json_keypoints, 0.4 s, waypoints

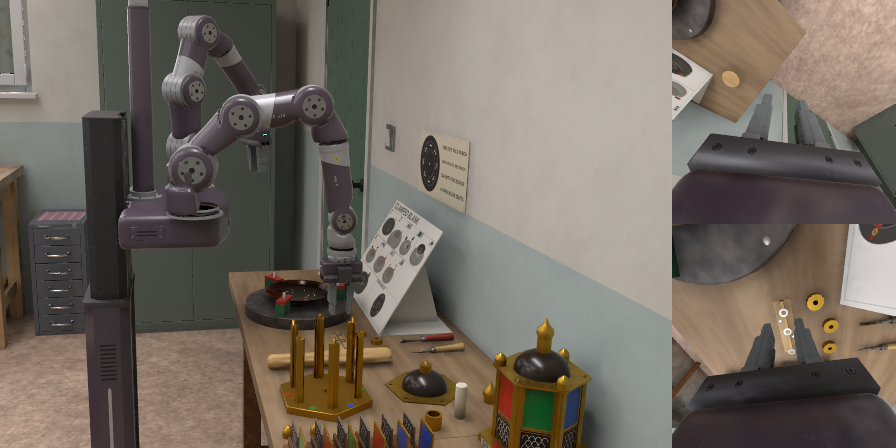R 403 -226 898, 0 0 -100, 100 -1 0, 30. L 269 364 1158, 8 5 -100, -48 87 1, 34. Base. Camera 22 -1819 1470, 22 95 -22, 98 -22 3
{"right": {"points": [403.0, -225.5, 1017.9, 378.4, -225.5, 897.9, 428.1, -226.0, 898.0]}, "left": {"points": [259.5, 357.5, 1277.7, 256.1, 387.5, 1158.5, 282.1, 340.5, 1158.0]}, "base": [0.0, 0.0, 0.000]}

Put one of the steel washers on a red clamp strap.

{"right": {"points": [401.1, -223.9, 959.4, 376.8, -223.9, 839.2, 426.5, -224.4, 839.5]}, "left": {"points": [259.7, 357.3, 1277.6, 256.3, 387.4, 1158.4, 282.3, 340.4, 1157.9]}, "base": [-0.1, 0.0, 0.000]}
